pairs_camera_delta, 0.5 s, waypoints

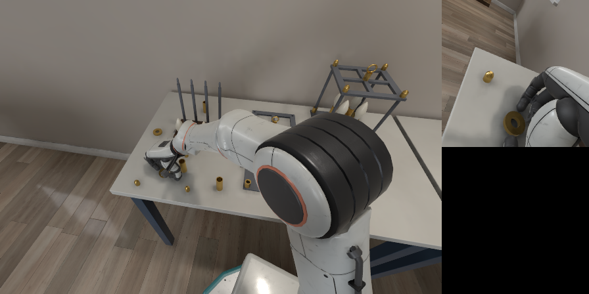R -221 105 790, -5 67 74, -86 -40 30, 30, tips 23 31 156, 23 103 158, 9 62 105, -14 57 94, -30 55 84. Base. Head 27 49. Camera 1488, 0 -65 -76

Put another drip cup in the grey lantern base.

position x=-1 y=+3 z=+3 rotation rx=+0.0 ry=-0.1 rz=+0.0 grip=-12 thumb thumb_x=+2 thumb_y=+8 thumb_z=-1 index index_x=+1 index_y=-9 index_z=-2 middle middle_x=+0 middle_y=+0 middle_z=-1 ring ring_x=+0 ring_y=+1 ring_z=-1 little little_x=+0 little_y=+0 little_z=+0 | base forward=+0 left=+0 turn_left=+0.0
